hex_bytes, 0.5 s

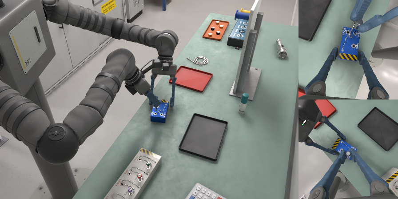R 5 694 805, 44 87 24, 48 -1 -87, 12. L 32 765 877, -10 86 -49, -98 0 19, 72. Camera 792, -2 65 76, 100 3 0

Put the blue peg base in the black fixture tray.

800800800800800800FF49DC7FB9138008008006B5
